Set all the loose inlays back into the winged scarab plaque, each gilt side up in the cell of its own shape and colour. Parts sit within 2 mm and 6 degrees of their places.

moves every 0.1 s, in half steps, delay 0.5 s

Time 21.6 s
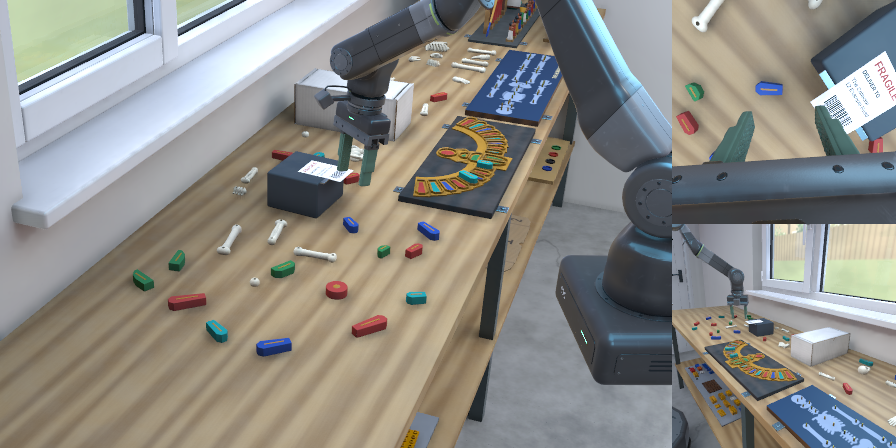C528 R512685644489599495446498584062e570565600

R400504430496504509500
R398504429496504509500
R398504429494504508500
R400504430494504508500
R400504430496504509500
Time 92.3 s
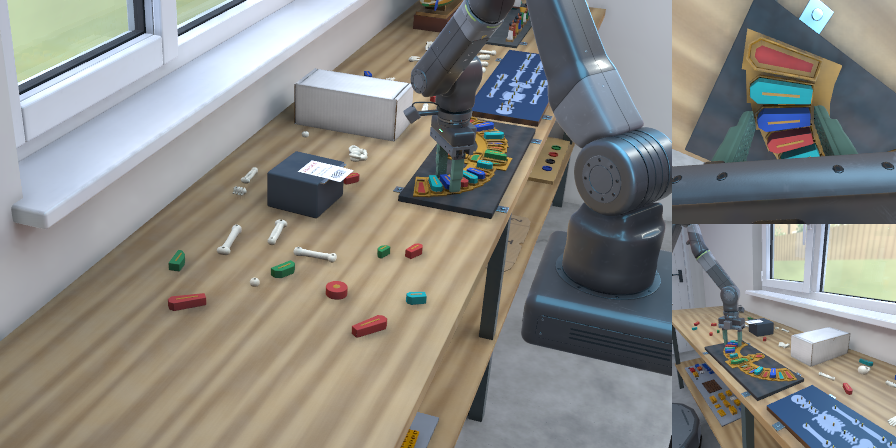C528 R564703681501600500470500595060e576565635

R466456435500514500480
R451470411500528500500
R446486398499542502500
R444496394499552502500
R441498394499558502500
R441500394499560502500
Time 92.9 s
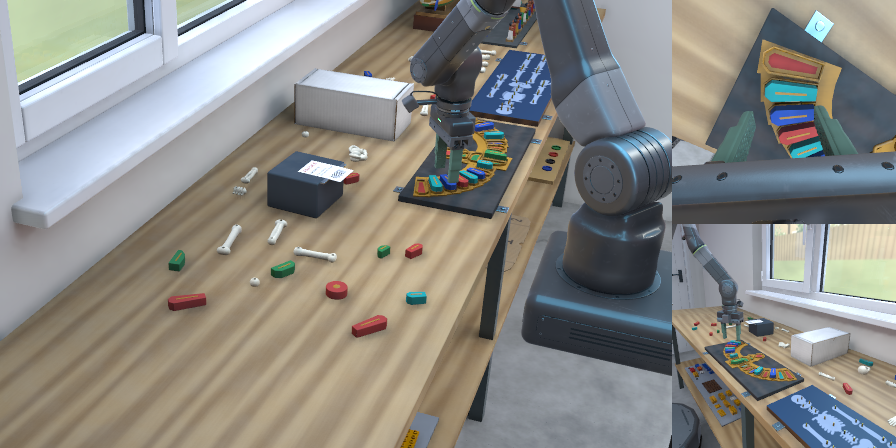C528 R562695676500600501474499596060e578560629

R441500394499560502500
R443500393497558500500
R444502394497556500500
R448516402499546502500
R453530415499532502500
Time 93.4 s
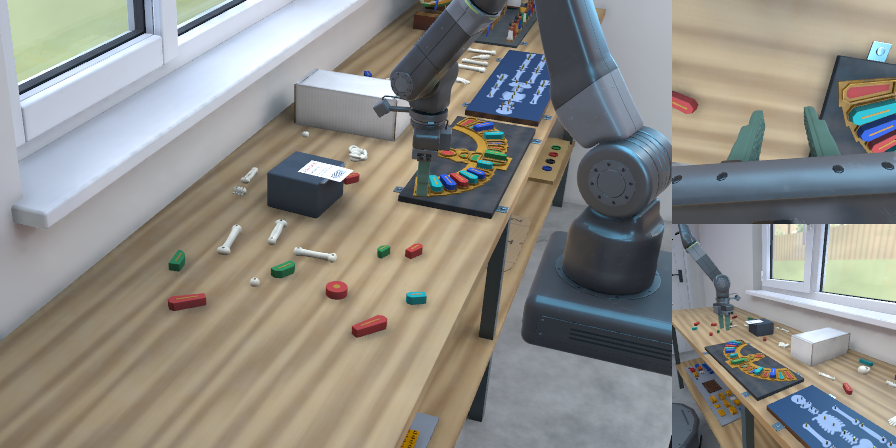C528 R547693649500600501518499598040e573554612

R469538445499518502500
R485538474499508502500
R496524492
hold
hold
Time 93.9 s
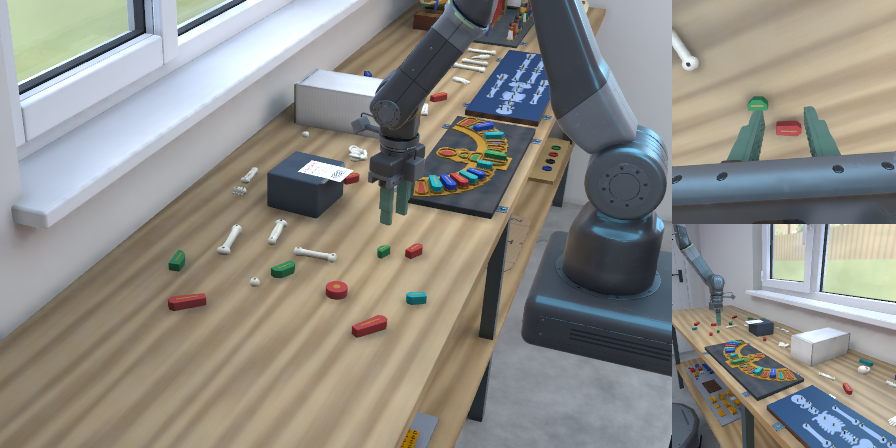C528 R532695621500600500561499579040e566553595

hold
hold
hold
R502500501
hold
hold
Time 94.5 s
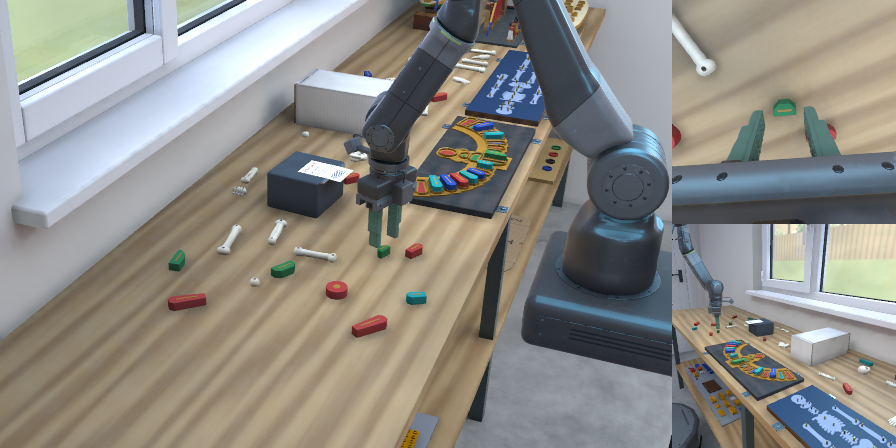C528 R529701616500600500566500575040e558558592

hold
R503512500
R504524498
R504526498
R503522500
R503512500
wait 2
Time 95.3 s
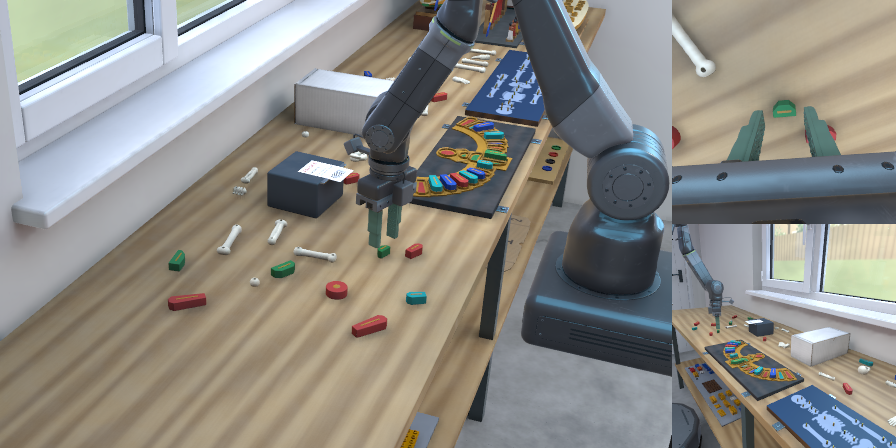C528 R529703616500600500566500575040e555560593

R501498498500498500477
hold
hold
hold
hold
